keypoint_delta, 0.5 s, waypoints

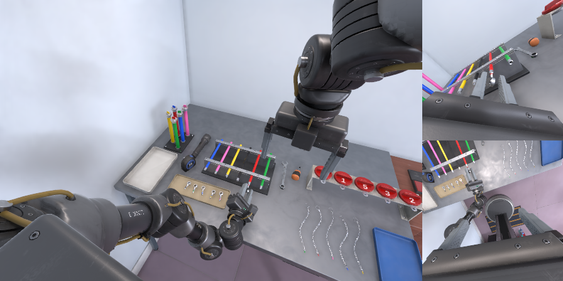R 171 325 286, 0 100 0, 88 0 -48, 110. L 148 721 486, 39 9 92, 62 71 -33, 26. Camera 795, 0 68 73, 100 0 0

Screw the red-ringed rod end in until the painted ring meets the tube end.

R500500500 L499500500512447500491552498
